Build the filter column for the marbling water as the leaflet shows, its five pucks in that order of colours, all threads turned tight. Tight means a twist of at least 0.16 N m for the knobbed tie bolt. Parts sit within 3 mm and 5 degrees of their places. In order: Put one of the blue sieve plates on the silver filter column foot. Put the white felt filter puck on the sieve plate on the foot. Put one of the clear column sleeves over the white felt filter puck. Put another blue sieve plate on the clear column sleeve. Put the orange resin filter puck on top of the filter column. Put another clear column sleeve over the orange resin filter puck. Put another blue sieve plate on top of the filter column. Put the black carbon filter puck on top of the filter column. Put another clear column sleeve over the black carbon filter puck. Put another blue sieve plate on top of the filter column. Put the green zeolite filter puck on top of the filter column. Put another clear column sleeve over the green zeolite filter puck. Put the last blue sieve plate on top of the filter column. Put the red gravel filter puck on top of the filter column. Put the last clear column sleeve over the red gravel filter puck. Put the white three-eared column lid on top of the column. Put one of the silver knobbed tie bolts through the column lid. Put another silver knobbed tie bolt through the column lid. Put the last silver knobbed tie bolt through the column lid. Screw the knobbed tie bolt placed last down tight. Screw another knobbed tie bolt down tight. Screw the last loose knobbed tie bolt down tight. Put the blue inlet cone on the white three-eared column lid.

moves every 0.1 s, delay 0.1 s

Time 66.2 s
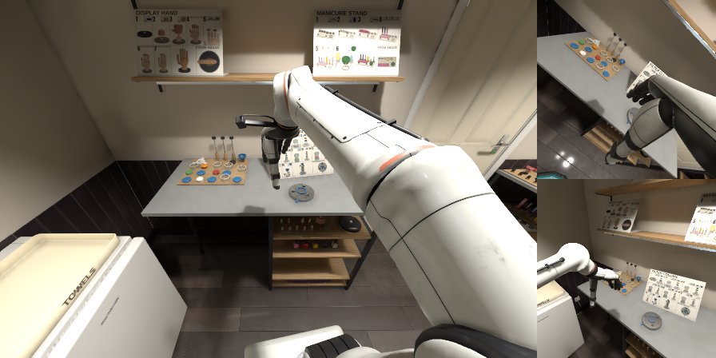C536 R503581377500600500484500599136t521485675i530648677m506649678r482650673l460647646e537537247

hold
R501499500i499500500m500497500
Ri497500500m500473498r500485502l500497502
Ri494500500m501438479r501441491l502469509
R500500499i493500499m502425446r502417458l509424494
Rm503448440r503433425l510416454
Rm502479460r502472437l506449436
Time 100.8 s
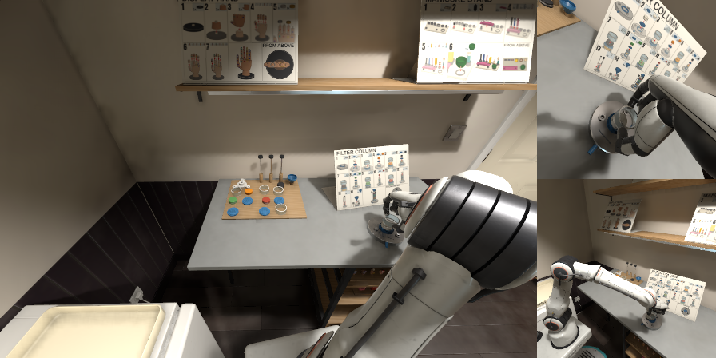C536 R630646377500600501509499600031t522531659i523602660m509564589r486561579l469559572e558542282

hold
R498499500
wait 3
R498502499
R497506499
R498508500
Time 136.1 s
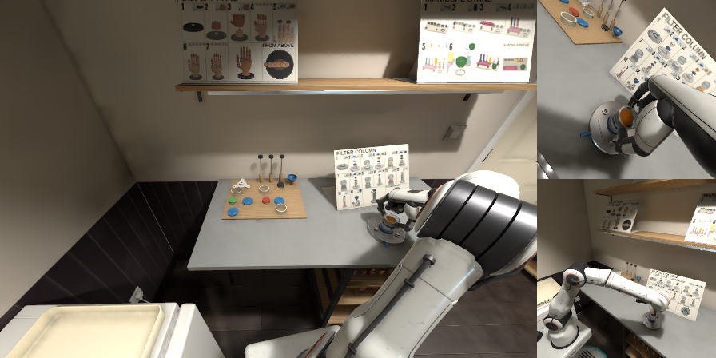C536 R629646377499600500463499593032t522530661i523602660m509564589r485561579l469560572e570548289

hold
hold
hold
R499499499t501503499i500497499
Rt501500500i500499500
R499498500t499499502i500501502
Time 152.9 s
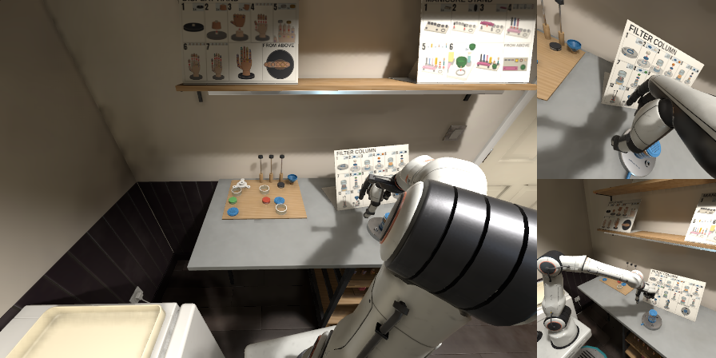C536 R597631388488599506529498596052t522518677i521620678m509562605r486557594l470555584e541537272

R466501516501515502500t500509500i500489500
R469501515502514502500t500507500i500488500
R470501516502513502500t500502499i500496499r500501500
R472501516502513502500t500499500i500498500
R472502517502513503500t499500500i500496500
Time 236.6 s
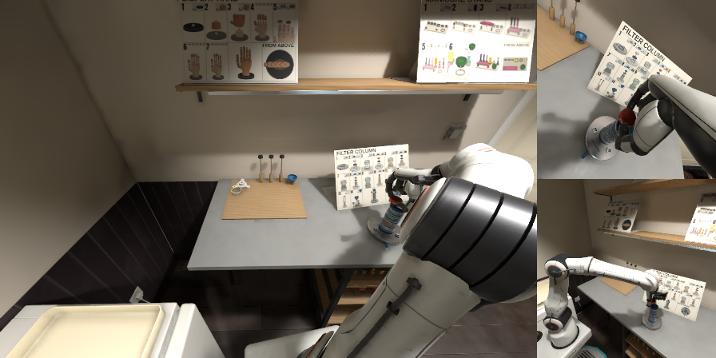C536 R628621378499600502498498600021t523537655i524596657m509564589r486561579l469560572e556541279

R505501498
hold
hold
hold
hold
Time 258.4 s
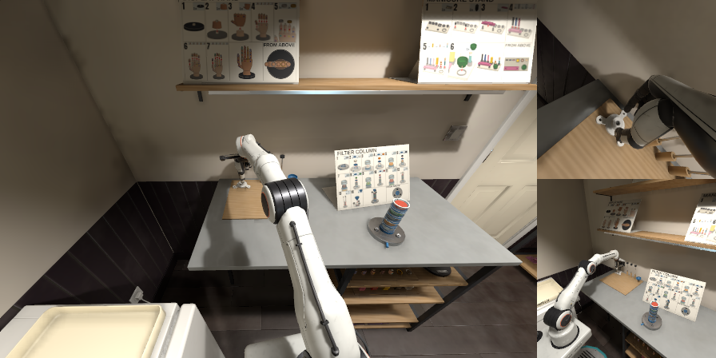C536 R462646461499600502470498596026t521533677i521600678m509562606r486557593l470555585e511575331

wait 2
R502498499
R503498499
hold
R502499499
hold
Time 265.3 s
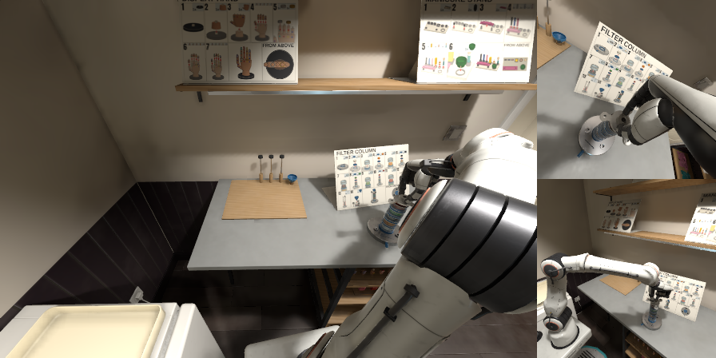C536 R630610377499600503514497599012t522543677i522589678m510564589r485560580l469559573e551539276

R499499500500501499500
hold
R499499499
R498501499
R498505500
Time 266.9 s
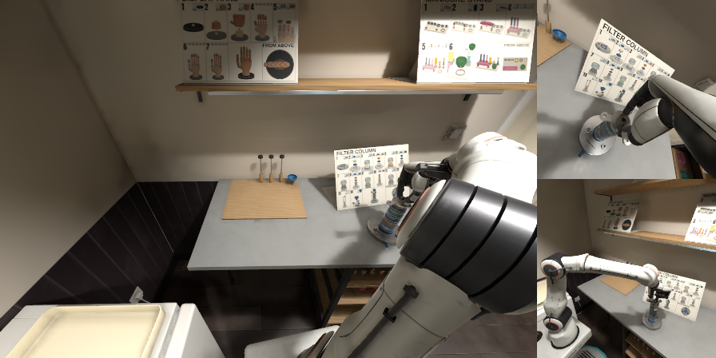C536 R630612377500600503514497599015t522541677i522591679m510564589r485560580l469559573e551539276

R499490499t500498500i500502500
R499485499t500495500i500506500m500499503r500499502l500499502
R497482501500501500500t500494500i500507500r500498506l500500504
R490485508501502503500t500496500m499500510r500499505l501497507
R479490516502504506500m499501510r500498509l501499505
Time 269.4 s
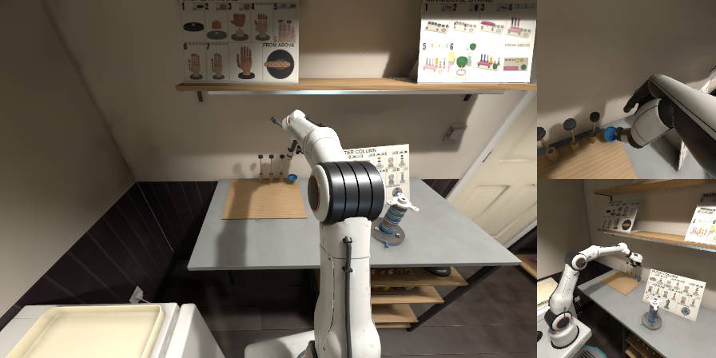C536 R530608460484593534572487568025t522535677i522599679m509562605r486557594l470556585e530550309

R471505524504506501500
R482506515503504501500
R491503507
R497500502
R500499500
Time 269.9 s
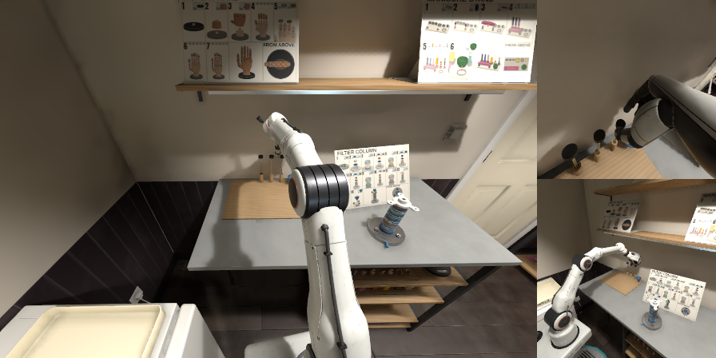C536 R521610469485591539577486563025t522535677i522599679m509562605r486557594l470556585e525556317

hold
hold
hold
R500505499t500501500i500498500
R499512499
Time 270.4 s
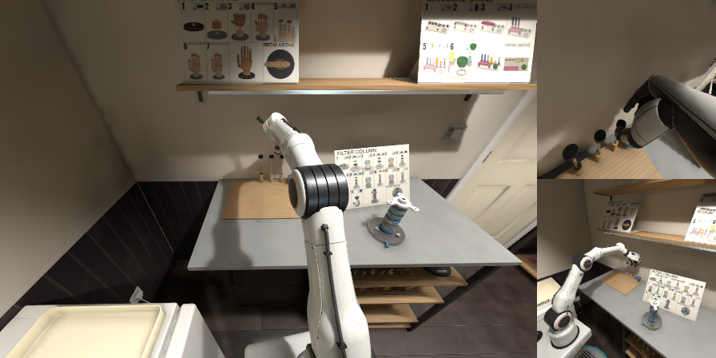C536 R521611469485591539577486563024t522535677i522599679m509562605r486557594l470556585e525556317

R498513500
R499508499
R501504498
R501502499
hold
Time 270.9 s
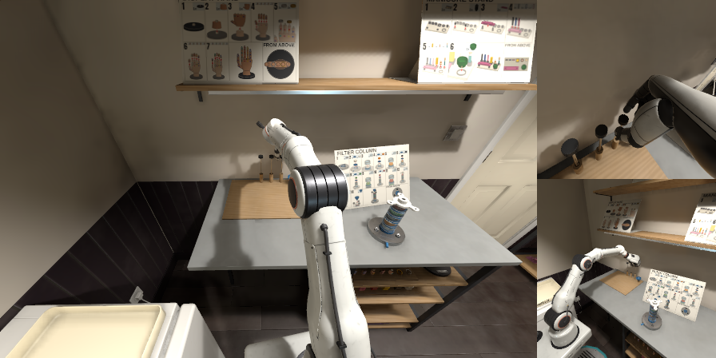C536 R521616469485591539577485563023t522535677i522598679m509562605r486557594l470556585e525557318

hold
hold
Rt499503500i499496500
Rt499505500i499493500
Rt500505500i500493499
Rt500505500i500492499
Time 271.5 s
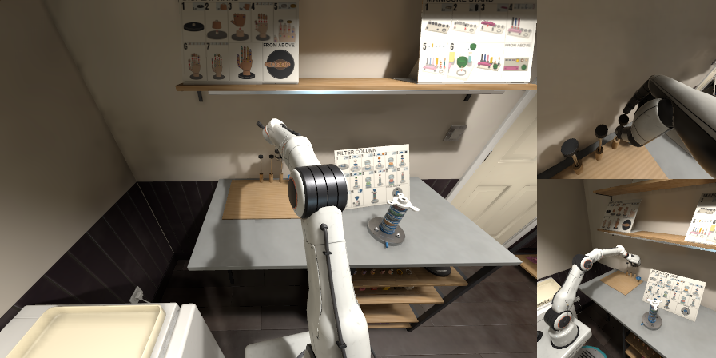C536 R521616469485591539577486563015t521541677i522591678m509562605r486557594l470556585e525557318

Rt500505500i500493500
Rt500504500
Rt500501499i500499499
Rt501505498i501495498m500500498r500500498l500500498
Rt501510497i502491497m500499495r500500496l501500496
Rt501511497i502490497m500500495r500500496
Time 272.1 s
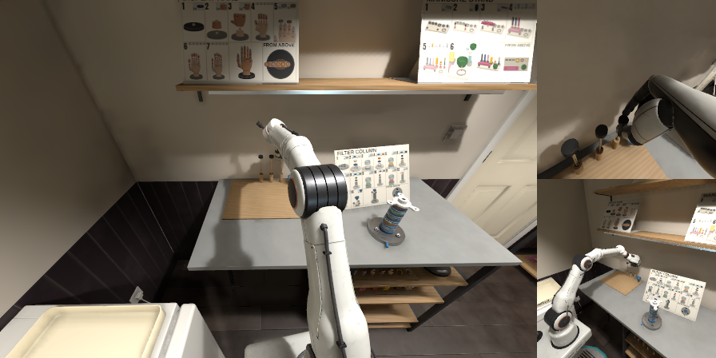C536 R521616469485591539577486563010t521543676i522586678m509562603r486557592l470556583e525557318

R501497499m500500495r500500496l501501496
R501490499t501511498m500500496r500500496l501501496
R500482499m500500496r500501496
R500472498m500500496r500501496l500501497
R501467498i501490497m500500496r500501496l500501497
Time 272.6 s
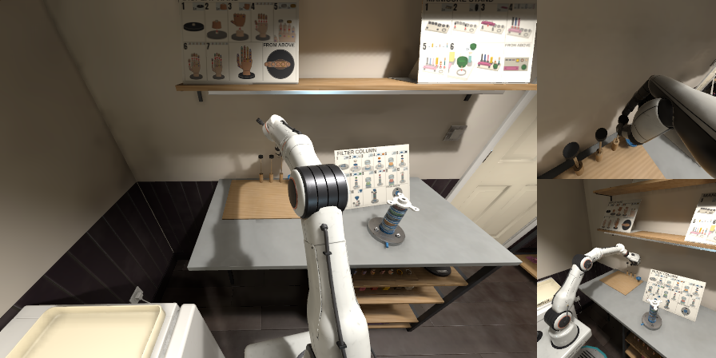C536 R520607469485591539577486563009t522544676i523586678m509563595r486557585l470557576e525556317

R501468499m500500496r500501496l500501497
R501476499m500500496r500501497l500501497
R501486499
R501494499m500501497r499502498l500501498
hold
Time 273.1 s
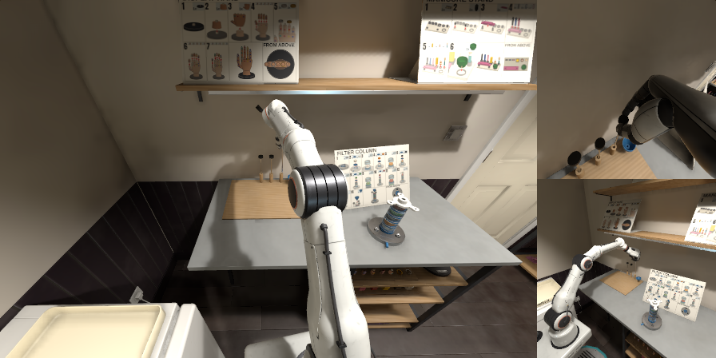C536 R521598469485591539577486563009t522544677i522586678m509563590r486559580l469559572e525557318

R500499499
R500498499r500502499
hold
R502498498
R507497494500496500500
R513495488500493500500
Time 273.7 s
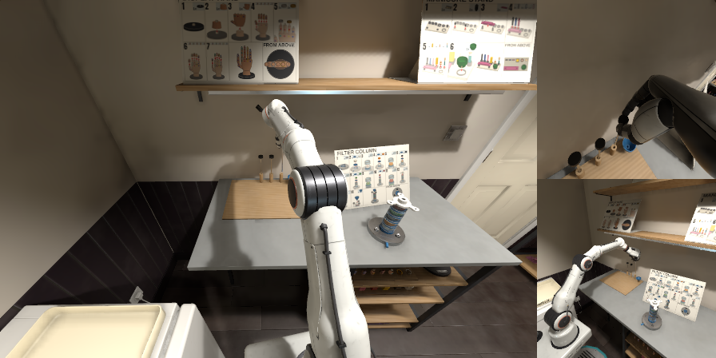C536 R521598469485591539576486563010t522544677i522586678m509564589r486561579l469559572e526556316

R524495478
R533495469
R538496464500501500500
R538496464500502500500
R539497464499503500500
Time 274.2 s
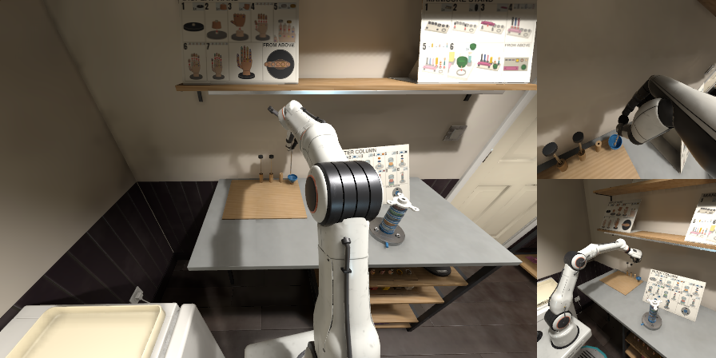C536 R538596453483591539573485566010t522544677i522586678m509564589r486561579l469559572e532544299

R540496464499503500500
R539494465499503500500
R540493465499504500500
R540492467499504500500
R541491467499503499500
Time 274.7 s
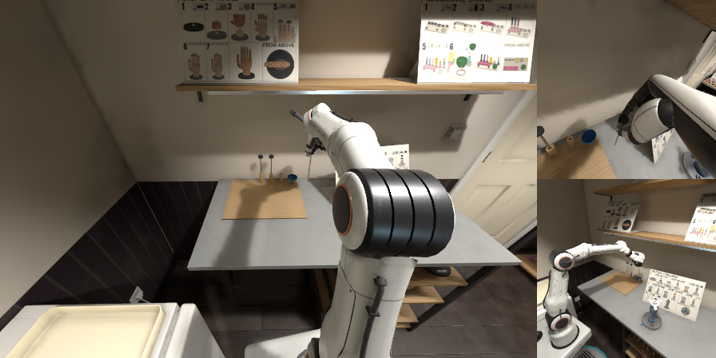C536 R557594436485590540577485562010t522544677i522586678m509564589r486561579l469559572e536538282

R540489469499503499500
R541487470499503500500
R542486470499504500500
R543485471499504500500
R541485472499503499500
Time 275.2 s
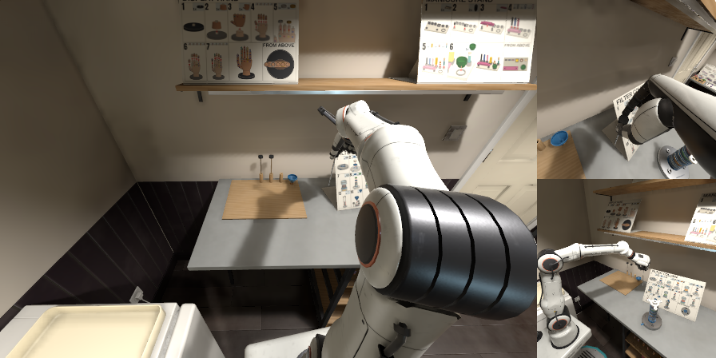C536 R582587419487590541581486557010t522544677i522586678m509564589r486561579l469559572e536536271

R542485472499503499500
R541484472499504500500
R543484472500504500500
R542483473500503499500
R543484473499503499500
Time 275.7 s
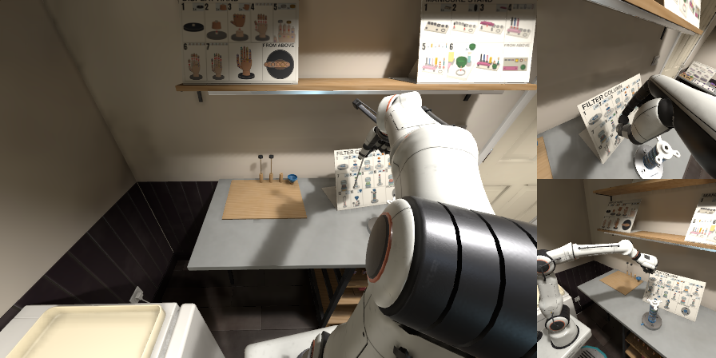C536 R602580405489590541584486553010t522544677i522586678m509564589r486561579l469559572e536536266

R543484473499504499500
R542484474500504499500
R541485475500503500500
R539487476499503500500
R530492481499503499500
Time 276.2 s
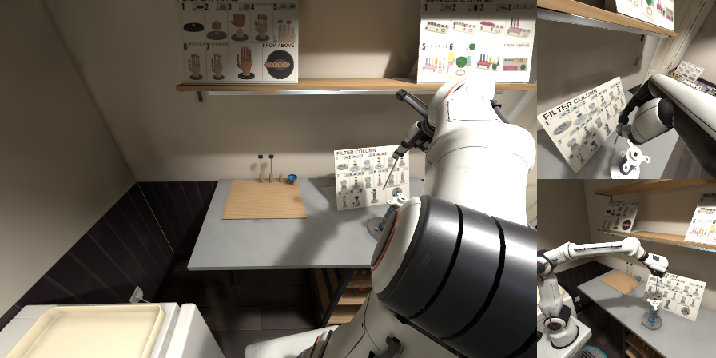C536 R626571391491591542586486548010t522544677i522586678m509564589r486561579l469559572e539536267

R520496487500502499500
R510499493
R504500497
R500499499500501499500
hold
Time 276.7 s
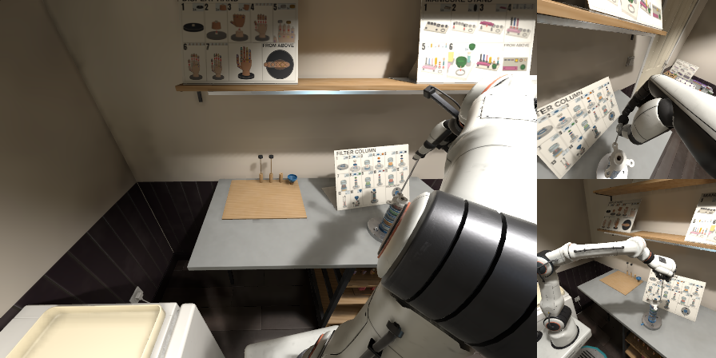C536 R634570386493591541587486547010t522544677i522586678m509564589r486561579l469559572e540536268

hold
hold
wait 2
R498500500
hold
R498500500
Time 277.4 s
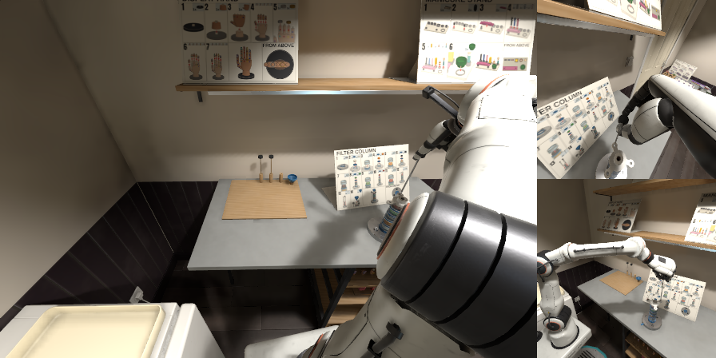C536 R633570386494591541587485546010t522544677i522586678m509564589r486561579l469559572e539536268

hold
hold
hold
R504500500499500503500
R508500500498500505500
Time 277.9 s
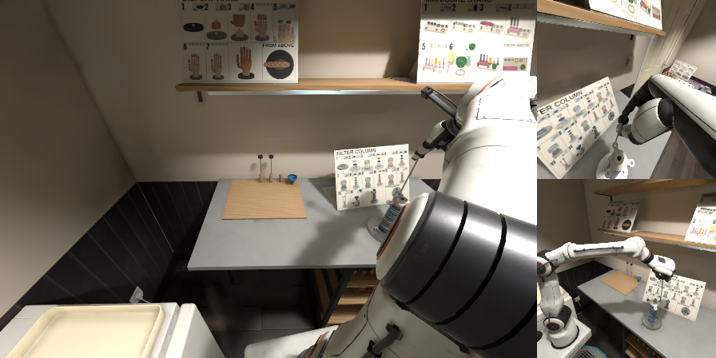C536 R634571387491591540588488546010t522544677i522586678m509564589r486561579l469559572e541536269

R508502501498500504500
R505503501499500502500
R502504500
R501504499
R500503499
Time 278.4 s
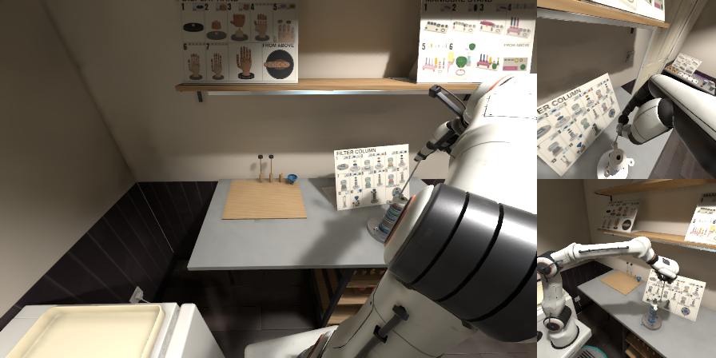C536 R636573387488591539588491546010t522544677i522586678m509564589r486561579l469559572e544537271

R499502499
hold
hold
hold
R499510499500501500500
R498522499500504500500
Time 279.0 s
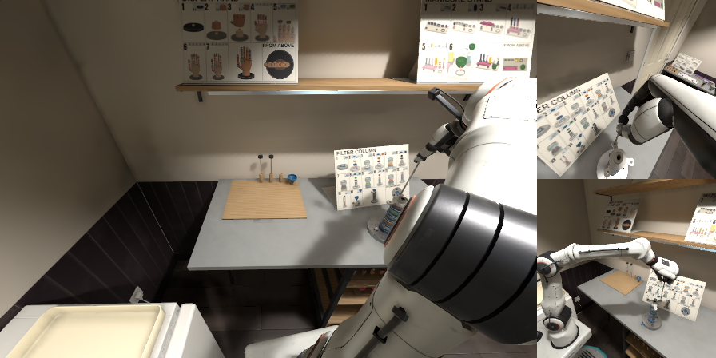C536 R636575387489591539588491546010t522544677i522586678m509564589r486561579l469559572e543537271

R498531500500510500500
R497533499500515500500
R496533499500517500500
R496531499500517500500
R497527500500514499500
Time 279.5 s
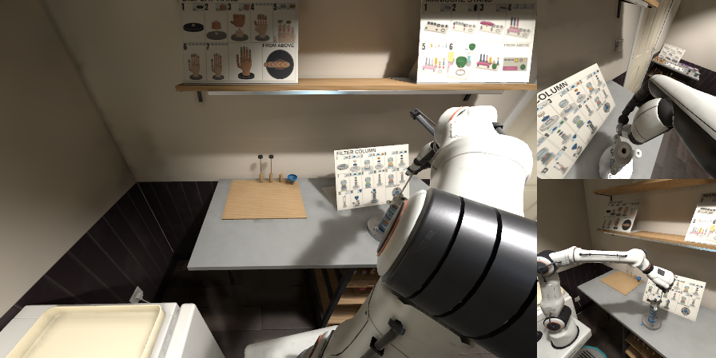C536 R636591387497591541597492524010t522544677i522586678m509564589r486561579l469559572e540536269

R498521500499509499500
R499513500499505500500
hold
R499500499
hold
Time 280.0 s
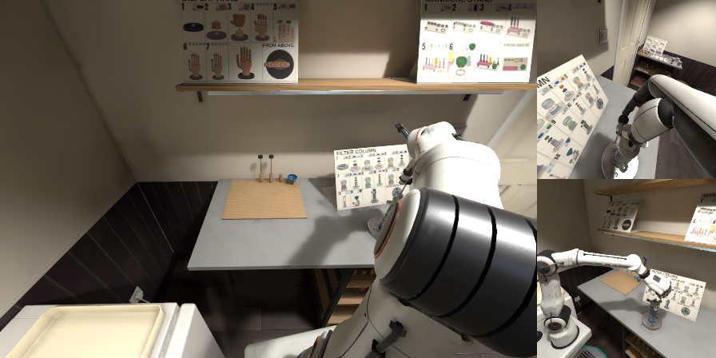C536 R636599387502591541599492512010t522544677i522586678m509564589r486561579l469559572e540536270

hold
hold
R499505500500501499500
R499512500
R499515500500500499500
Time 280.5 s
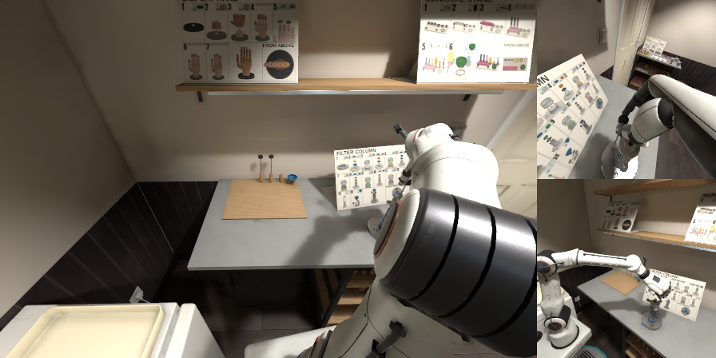C536 R636602387503591541599491512010t522544677i522586678m509564589r486561579l469559572e540536270

R499515499
R499514499
R499512499
R499508500
R499505500
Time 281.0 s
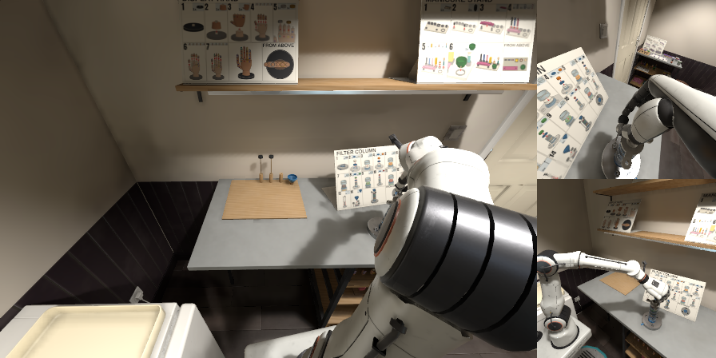C536 R635609387504591541599491512010t522544677i522586678m509564589r486561579l469559572e540537271

R500503499
R500503499
R500504499
R499504500
hold
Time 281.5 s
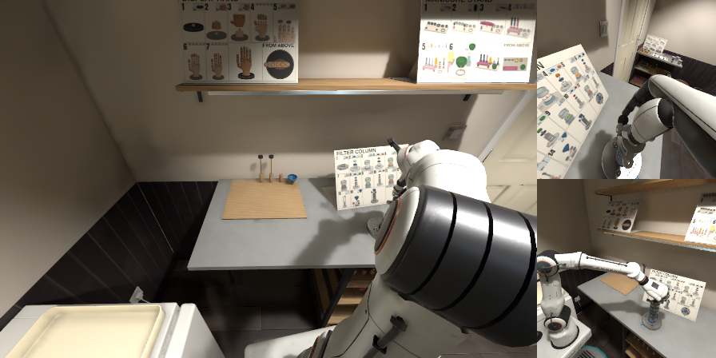C536 R635612387504591541599491512010t522543677i522585678m509564589r486561579l469559572e541537271

hold
R499500499500505500500i501492498
R498500499500512500500t501510497i501493498
R497500500499521500500t501509497
R497500501499529500500t501508498i501493498
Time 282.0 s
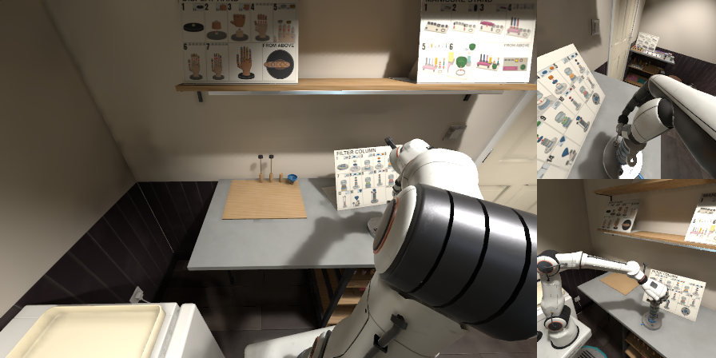C536 R635612387513591538599491489010t522544676i522586678m509564589r486561579l469559572e541537273

R496500501500532500500
R496500502500532499500t500508498i500494498
R496500502499532500500
R497500502499532500500t501508498
R498500502499532500500
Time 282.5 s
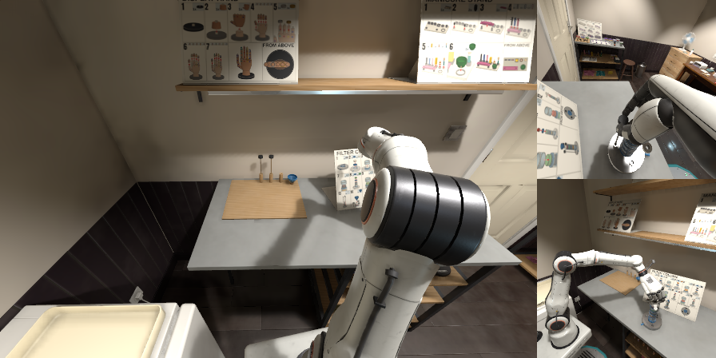C536 R634612387533591525575490434010t521543676i522586678m509564589r486561579l469559572e546542292

R497500502499530500500i501495499
R498500502500520501500
R499500501500509501500
hold
hold
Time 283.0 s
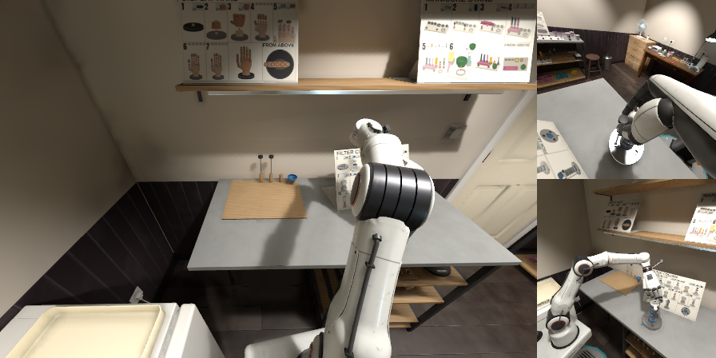C536 R634612387538591516556491418010t521544676i522587678m509564589r486561579l469559572e550549305

Rt501505499i500495499
R500499499t500502500i500498500
R499498499t500499500i500501500
R499497499t500499500i500501500
R500494499t500498500i500502500
R500489499t501497500i500502500
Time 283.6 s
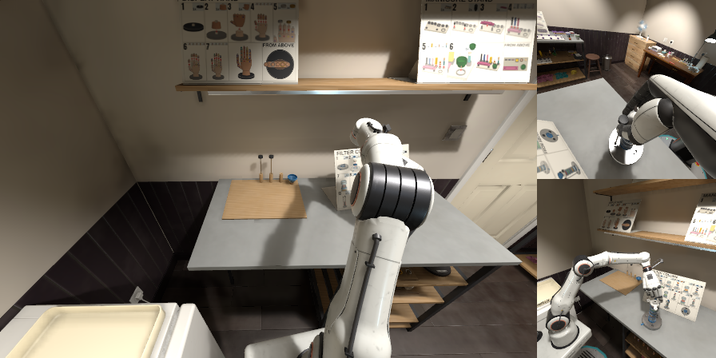C536 R634610387537591515557491418013t521542676i522589678m509564589r486561579l469559572e550549305

R499484498t501494500i500506500m500499503r500499502l500499502
R497482500i499507500
R489485506500495500500m500499510r500497508l500499506
R477491513499490499500t500498500m500499507r500498505l502496506
R464495520499486499500r500496506l501498508
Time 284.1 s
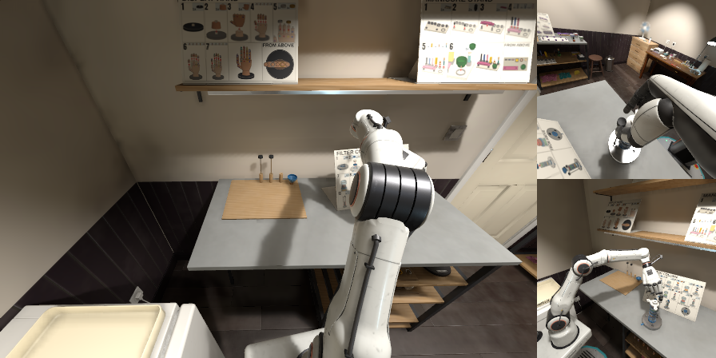C536 R627604391536591518564490424022t521536676i521597679m509562598r486558587l470556579e548548304

R454499526499483499500m499500503r500497505
R450501529500482500500l500501504
R449502529501482500500m500500503r500500503l501500502
R450501529501481500500m500500503r500501502
R451501529500481500500m500500503
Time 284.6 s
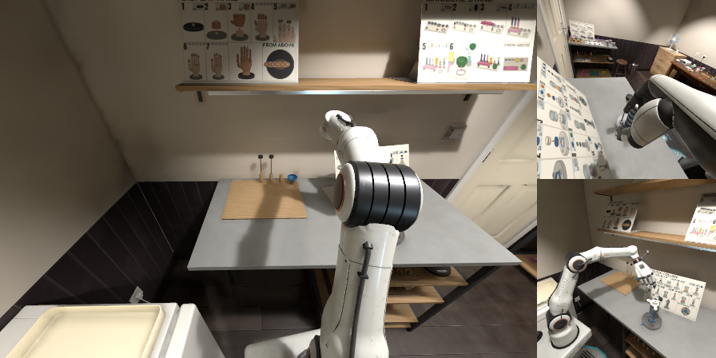C536 R600605408529591528586488450022t521536676i521597679m509561602r486556592l470556584e539545300

R450501530500481500500m500500503r500501502l500500501
R450501530501482501500m500501503
R450501529501482501500
R452501529501481500500
R451501530501480500500
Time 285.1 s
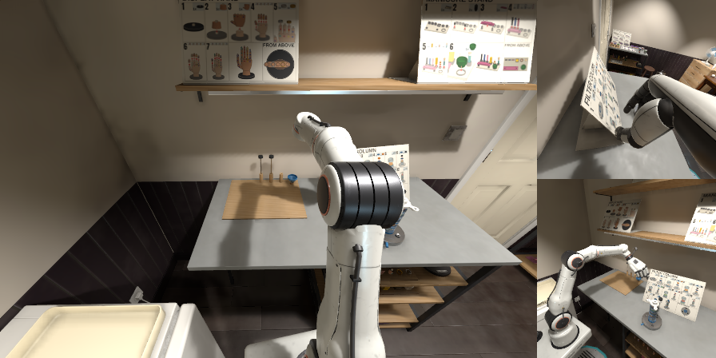C536 R576606424520591535597487479023t521536676i521597679m509562605r486557594l470556585e533545300

R452501530501481501500
R451500530501481501500
R451501531501481500500
R451500531501481500500
R451500531501481501500
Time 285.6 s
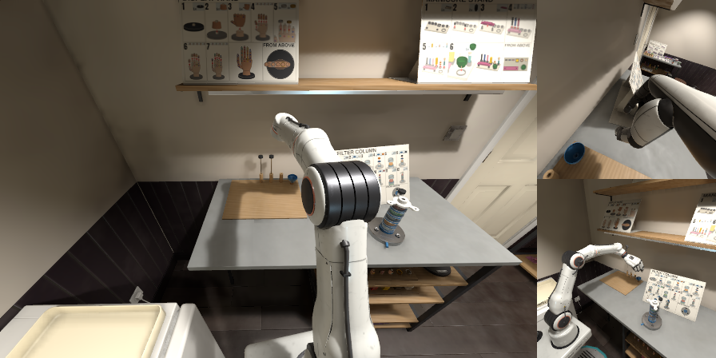C536 R548607441508591540598486513023t521536676i521597679m509562605r486557594l470556585e527547305

R452500531501481501500
R452500531502481501500
R453500531502481500500
R452500532502481500500
R455501530501482501500
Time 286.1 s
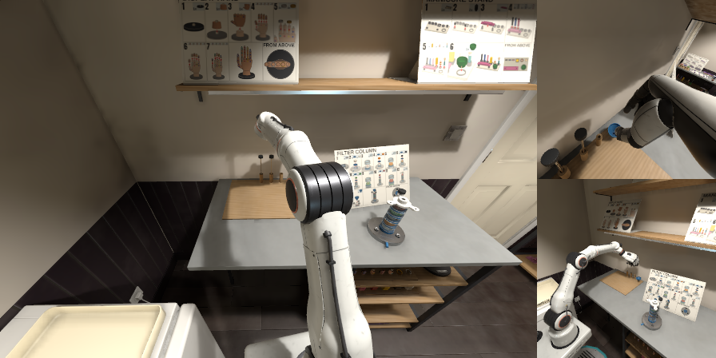C536 R521608459495591540588485545023t521536676i521597679m509562605r486557594l470556585e522554313

R460502527501484501500
R471504520502487501500
R482505513502491501500
R492503506
R498500502501498501500
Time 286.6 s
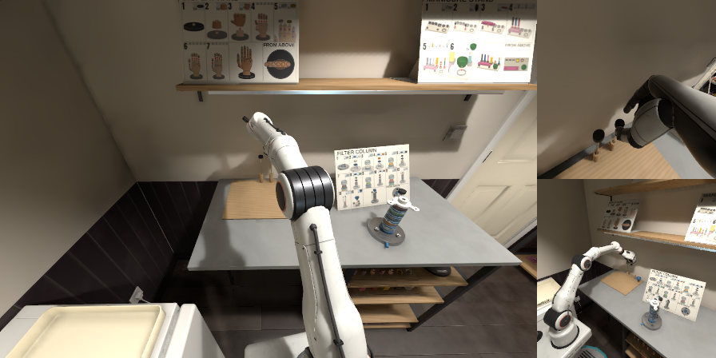C536 R506610468486591538577485562023t521536676i521597679m509562605r486557594l470556585e519559319

R501499500
hold
hold
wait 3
R502498499
hold
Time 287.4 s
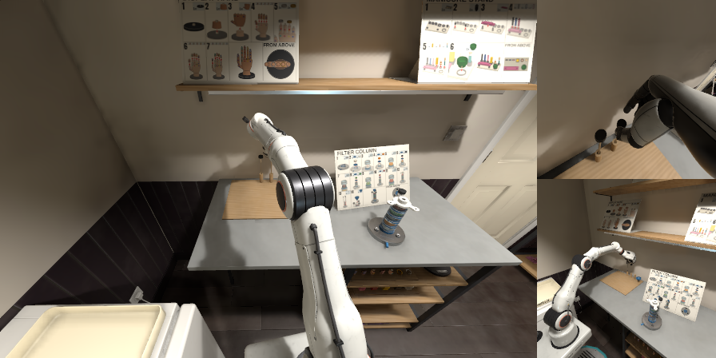C536 R506610469486591539577485563023t521536676i521597679m509562605r486557594l470556585e519559319

hold
hold
R500505499
R499511499
R499512499
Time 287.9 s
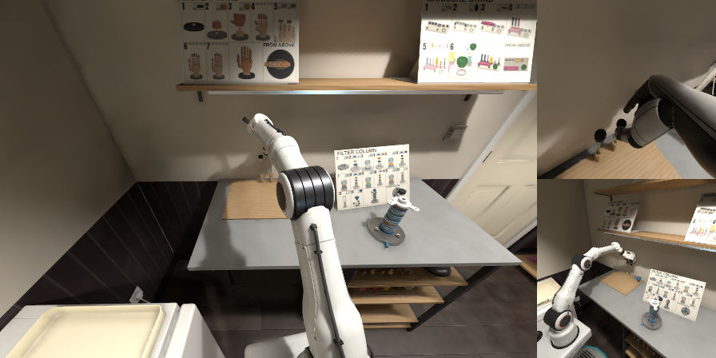C536 R506613469486591539577485563023t521536676i521597679m509562605r486557594l470556585e519559319

R500508499
R501504498
R501502498
hold
hold
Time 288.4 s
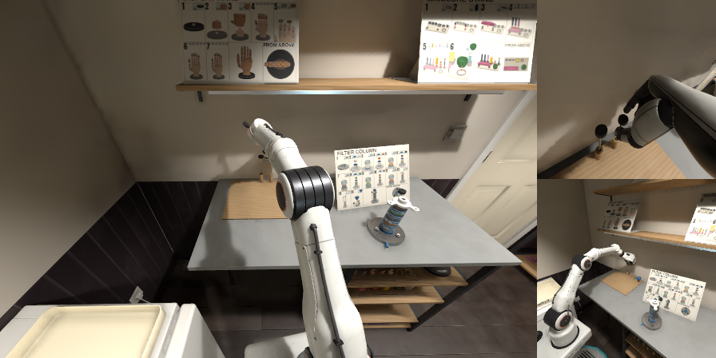C536 R506615469486591539577485563023t521536676i521597679m509562605r486557594l470556585e519559319

Rt500502500i500495499
Rt500504500i500493499
Rt500504500i500494500
Rt500504500i500496500
Rt500503500i500495500
Rt500503500i501495500
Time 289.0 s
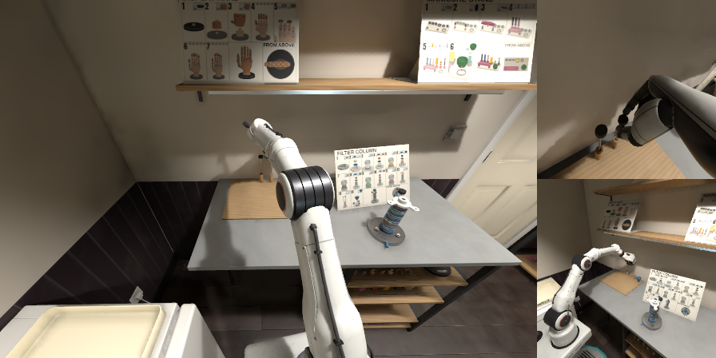C536 R506615469486591539577485563013t522541676i522589678m509562605r486557594l470556585e519559319

Rt500504500i501495500
Rt499500500i500498500
Rt500503499i500496498m500500499r500501499l500500499
Rt501507498i501492497m500500496r500501496l501500496
R500498499t501511497i501490497m500499495r500500496
